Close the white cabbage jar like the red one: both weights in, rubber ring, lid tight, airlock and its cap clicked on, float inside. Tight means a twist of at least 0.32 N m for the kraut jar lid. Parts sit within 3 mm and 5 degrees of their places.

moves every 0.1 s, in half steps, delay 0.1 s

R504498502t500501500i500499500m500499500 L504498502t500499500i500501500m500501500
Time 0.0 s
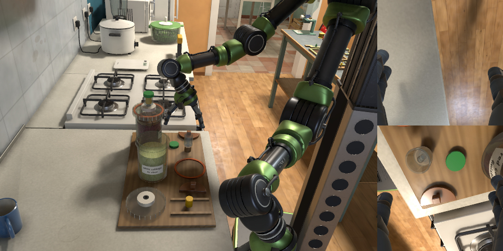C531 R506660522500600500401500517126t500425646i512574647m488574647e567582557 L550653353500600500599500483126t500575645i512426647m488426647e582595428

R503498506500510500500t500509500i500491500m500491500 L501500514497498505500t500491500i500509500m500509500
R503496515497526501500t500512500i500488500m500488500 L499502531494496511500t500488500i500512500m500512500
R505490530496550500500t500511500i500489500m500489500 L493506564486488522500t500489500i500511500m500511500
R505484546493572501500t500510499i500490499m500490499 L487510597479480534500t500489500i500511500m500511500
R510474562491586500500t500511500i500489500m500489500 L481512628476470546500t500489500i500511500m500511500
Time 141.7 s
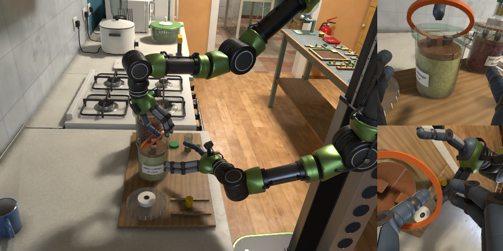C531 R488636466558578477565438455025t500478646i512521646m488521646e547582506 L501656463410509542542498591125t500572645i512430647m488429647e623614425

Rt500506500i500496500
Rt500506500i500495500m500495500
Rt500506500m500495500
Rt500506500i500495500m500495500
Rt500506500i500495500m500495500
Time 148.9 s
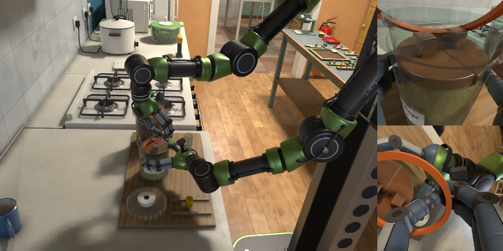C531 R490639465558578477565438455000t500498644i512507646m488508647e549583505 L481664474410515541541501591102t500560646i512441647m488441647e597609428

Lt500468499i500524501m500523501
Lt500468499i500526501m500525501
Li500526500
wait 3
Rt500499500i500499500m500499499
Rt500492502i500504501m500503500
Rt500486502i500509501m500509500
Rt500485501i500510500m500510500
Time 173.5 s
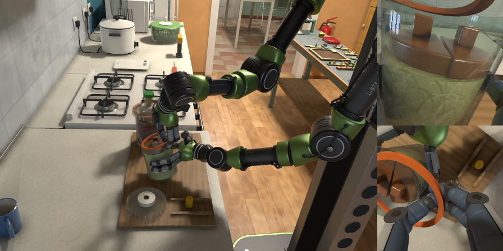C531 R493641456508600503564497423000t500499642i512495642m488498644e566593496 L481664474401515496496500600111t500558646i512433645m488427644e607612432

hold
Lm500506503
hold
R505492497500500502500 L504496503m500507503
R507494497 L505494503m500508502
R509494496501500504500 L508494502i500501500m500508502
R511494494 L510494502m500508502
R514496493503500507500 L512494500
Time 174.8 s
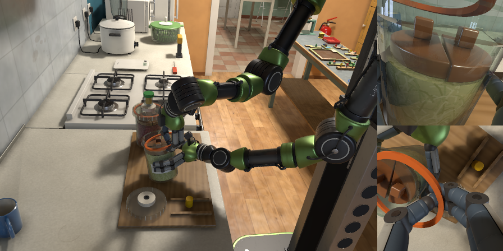C531 R496643455502600505564502423000t500499642i512495642m488498644e570595496 L484664473401516496496500600108t500558646i512435646m488432646e610612431

R522500490504500511500 L523496497
R525502489504500511500 L526496495i500501500
R522502490504500511500 L524496495m500502501
R522502490502500511500 L524496495i500502500m500501500
R522502490504500511500 L522498494
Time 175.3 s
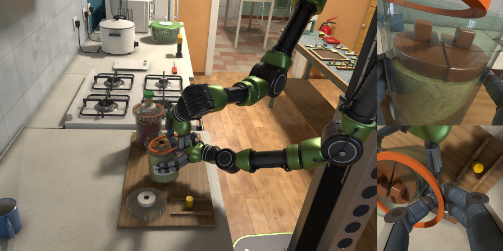C531 R500644453496600507563509423000t500500642i512495642m488498644e574597496 L488664472401515496496500600107t500558646i512435646m488433646e614613429

R520502490 L519498496m500500499
R518512491502500509500 L515498497m500498500
R518512493502498509500 Lm500497499
R515510495502498509500
R513506497503500507500i500484490 Lm500501500
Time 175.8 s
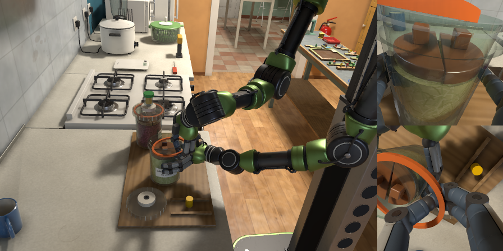C531 R503647451489599509563514423000t500500642i512495642m488498644e578599497 L491664471401515496496500600108t500558646i512435646m488432646e617613428

R511502498 Li500503500m500504500
R508502500502500502500
Li500504501
R506500501
Li500505502
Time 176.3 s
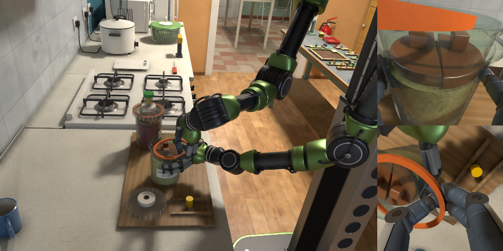C531 R504648451487599511563517424000t500500641i512494642m488498644e580600497 L491664471401515495495500600108t500558646i512434645m488433645e618613428

Lm500503501
Li500506502
hold
Lm500504501
R502500502t500517489i500492494m500487492 Lt500497500m500505502
Rt500502499i500503501m500499499 L502496502t500496499i500504501m500504501
Rt500490503i500512504m500509502 L502496500t500496500i500503501
Rt500483504i500519504m500515502 L502496500t500496500m500503501
R502498502498500500500 L502496500t500495500m500502501
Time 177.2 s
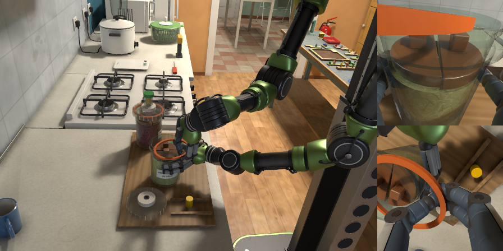C531 R504649451487599511563517424000t500499642i512497643m488502645e580600497 L491664470401516495495500600103t500555645i512435646m488434646e618614428

R502494502491500492500 L504498499t500493500i500508502m500508502
R500492502484498480500i500512503m500505501 Lt500478499i500521503m500521503
R499488504470496465500 Lt500464495i500532502m500533502
R497484504461492453500 Lt500459493i500535501m500535501
R495480503454492444500 Lt500459492
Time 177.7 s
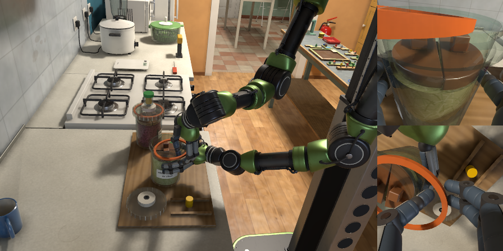C531 R505648451495600504564506423014t500484645i512515646m488515647e578600498 L491664470401515496496500600099t500553645i512437647m488437647e618614428

R495480503452492443500 Li500535501
R496482501457492450500 Lt500460493m500535501
R498486502467494463500
R500490502479496475500
hold
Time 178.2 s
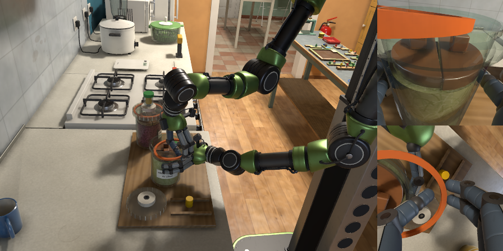C531 R504645450530592476562462432015t500483646i512515646m488515647e568597502 L491664470401515496496500600098t500552645i512437646m488437647e618614428

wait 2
L502498500
hold
R504498501t500504500i500497500m500495500
R507500497t500505500i500496500
R509502494t500505500i500496500m500494500 L502498500
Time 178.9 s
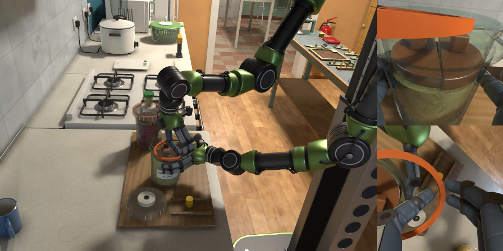C531 R504644450535589472560455434014t500484646i512515646m488514647e566596503 L492664470401515496496500600098t500552645i512437646m488437647e618614428

Rt500505500i500496500m500494500
Rt500505500i500496500m500494500
Rt500500499i500496501m500495500
Rt500500499i500495500m500499499
Rt500504498i500499499m500496498
Rt500507498m500496498
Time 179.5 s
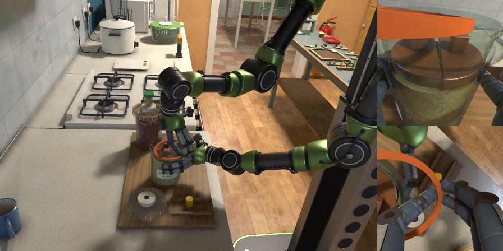C531 R505645449535589472560455434003t500488646i512508647m488508647e567596503 L492664470401515496496500600098t500552645i512437646m488437647e618614428

Ri500500499
Rt500505499i500499499
Ri500498499
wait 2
Rt500503499i500499500m500498499
Rt500500499i500501500m500500501
Rt500498500i500502500m500502500
Rt500497500i500503500m500503500
Rt500496500i500504500m500504499
Ri500502500m500504500
Ri500502500m500505500
Rt500500499m500503500
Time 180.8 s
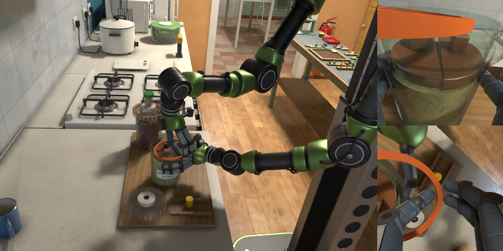C531 R505645449535589472560455434011t500484646i512513646m488512647e567596503 L492664470401515496496500600098t500552645i512437646m488437647e618614428

Rt500501500
Rm500500499
hold
R504502501
R504506501
R504508501
R504506501
hold
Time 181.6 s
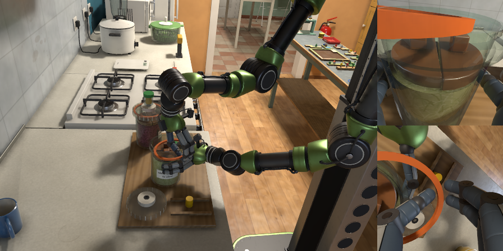C531 R505646449535589472560455434012t500485646i512514646m488514646e567596503 L492664470401515496496500600098t500552645i512437646m488437647e618614428

hold
hold
Rt500505500i500496500m500497500
Rt500506500m500496500
Rt500506500i500495500m500496500 Lt500459493i500534500m500534500
Rt500506500i500495500m500496500
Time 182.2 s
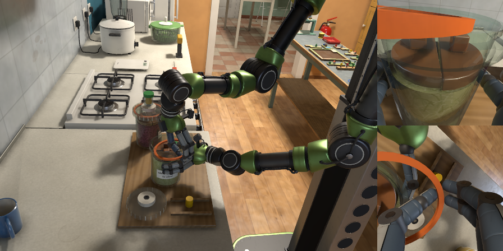C531 R505646449535589472560455434005t500489646i512511646m488512646e567596503 L492664470401515496496500600098t500552645i512437646m488437647e618614428

Ri500495500m500496500
Rt500500499i500495500m500496500
Ri500499500m500495500
Rt500505498i500498499m500499499
Rt500507498i500498498
hold
R502498500
Ri500497499m500498499
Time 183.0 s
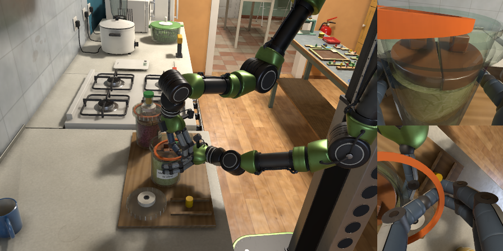C531 R505646449535589472560455434000t500493646i512508646m488508646e567597503 L491664470401515496496500600098t500551645i512437646m488436646e618614428

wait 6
Rt500502500i500499500m500499500
Rt500501500i500499500m500499500
Rt500499500i500502500m500502500
Rt500497500i500503500m500503500
Rt500496499i500504500m500505500
Rt500493499i500505500m500505500
Rt500495499m500503500
Rt500497500
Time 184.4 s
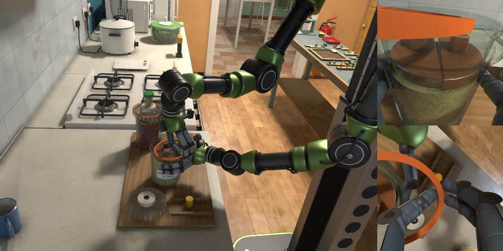C531 R505646449535589472560455434009t500487645i512512647m488513646e567596503 L492664470401515496496500600098t500552645i512437646m488436646e618614428

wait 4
R502496502
R502492502
hold
hold
R502496500
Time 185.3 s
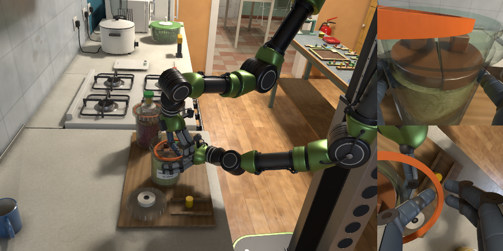C531 R505646449535589472560455434012t500485646i512514647m488514646e567596503 L492664470401515496496500600098t500552645i512437646m488436646e618614428

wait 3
Rt500505500i500494500m500496501
hold
Rt500505500i500494500m500495500
Rt500501500i500494500m500494500
Rm500494500
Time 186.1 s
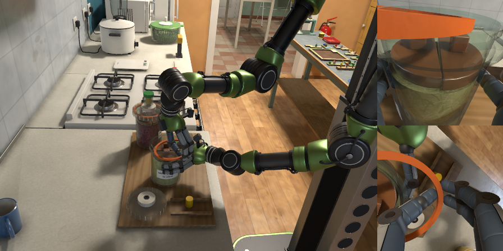C531 R505645449535589472560455434004t500488646i512509647m488510647e567596503 L492664470401515496496500600098t500552645i512437646m488436646e618614428

Rt500505498i500497498m500498499
Rt500510496i500495497m500496497
Rt500513494i500492496m500494496
hold
Rm500493497
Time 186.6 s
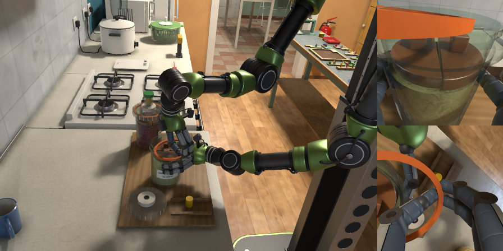C531 R505646449535589472560455434000t500490645i512507647m488507646e567596503 L491664470401515496496500600098t500552645i512437646m488436646e618614428

hold
Ri500491496
hold
Li500533501m500533501
hold
R500494502
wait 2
Rt500517492i500487494m500488495
Rt500524486i500480489m500482491
R500494500500504502500t500525486
R500494498500506502500
R499492496500508500500
R499492494500508500500
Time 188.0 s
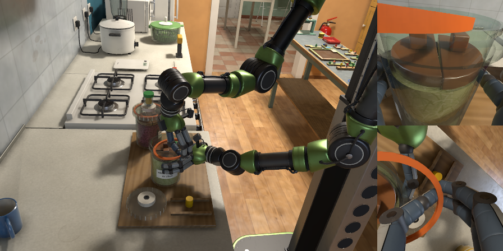C531 R505646449535589471559455433000t500492645i512505646m488505646e567596503 L491664470401515496496501600098t500551645i512437646m488436646e618614428

R497492493500508500500
R498492491500508502500
R498492491500510502500
R498492491500510502500
R496490491500510500500i500483491
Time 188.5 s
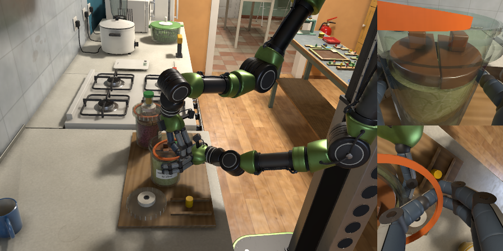C531 R504646448533589469555455430000t500491645i512504645m488505645e567596502 L491664470401515497497500600098t500551645i512436646m488435646e618614428

R496490489500508500500
Lt500462494i500535501m500535501
Ri500485492
hold
hold
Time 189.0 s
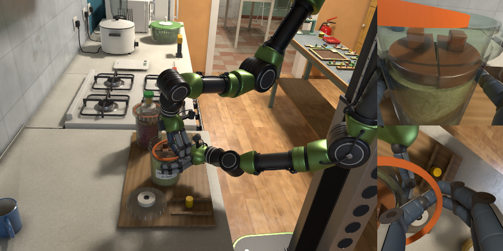C531 R504646447532589468552456427000t500491645i512503645m488505645e566595502 L491664470401515498498500600098t500550645i512435646m488434646e618614428

R500492498500496502500
R502492500500492502500
R503492505500488502500
R505492505500486502500
R507492507500486500500
R506494509500486500500
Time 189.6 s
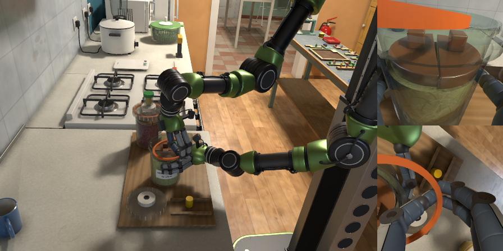C531 R504646448533589470555456430000t500491645i512503645m488504645e567596502 L491664470401515498498501600098t500550645i512435646m488435646e618614428

R504494511
R500494510500492500500
R498494510
R496496511
R494496511
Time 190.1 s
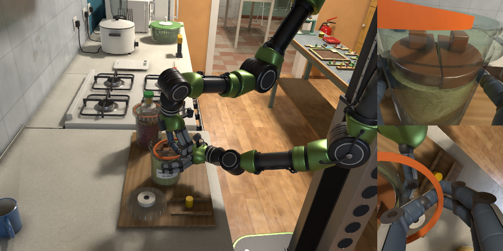C531 R505645449535589472560455434000t500493644i512504645m488505645e567596503 L491664470401515496496501600098t500551645i512436646m488436646e618614428

R494496511
Rt500520488i500482491m500483491 Lt500460494i500533501m500533501
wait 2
R501496504
R504496501
R507496497
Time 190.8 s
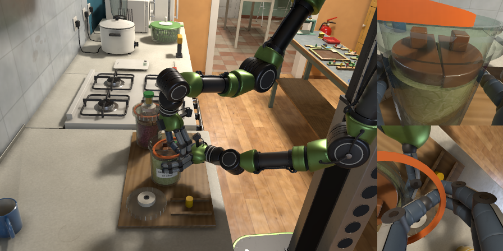C531 R504646450536589472560455434000t500496643i512505646m488505645e566596503 L491664470401515496496502600098t500552645i512437646m488436646e618614428

R507496495
R507496495
R509496494
hold
hold
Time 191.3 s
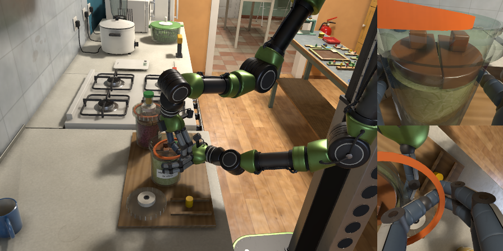C531 R505646450535589472560455434000t500495643i512504645m488504645e567596503 L491664470401515496496501600098t500551645i512436646m488436646e618614428

hold
R502492498
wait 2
Rt500511495i500492496m500492496
Rt500501500i500499500m500499500
R502492500500500502500t500499500i500501500m500501500
Rt500499499i500502500m500503500
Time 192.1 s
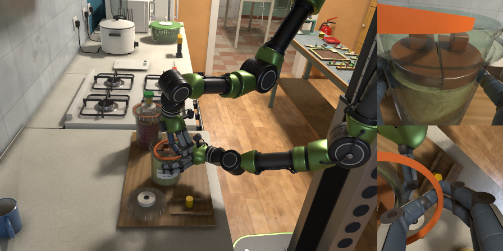C531 R506646449535589472560455434000t500492645i512504646m488504646e567596502 L491664470401515496496501600098t500551645i512436646m488436646e618614428

Rt500499498i500503499m500503499
Rt500496499i500507500m500506500
Rt500495500i500509500m500507501
Rt500495500i500508500
Rt500496501i500504501
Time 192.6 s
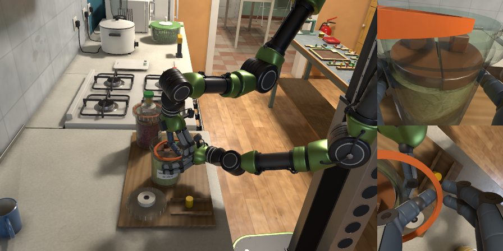C531 R505645449535589472560456434009t500485644i512512646m488511646e567596502 L492664470401515496496500600098t500551645i512436646m488436646e618614428

Rt500500501
R504498501509500508500
R504496499522498521500m500501500
R507494497534496533500
R507494495541496539500
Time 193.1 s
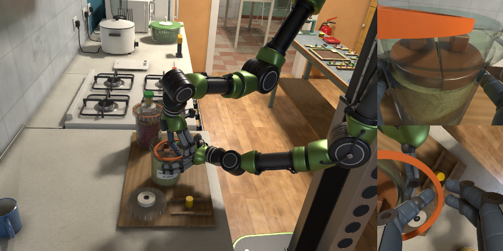C531 R505645449530593478563463432013t500484645i512515647m488514646e568597502 L492664470401515496496500600098t500551645i512436646m488436646e618614428

R507494497536496536500
R504496499524498523500
hold
R502498502
hold
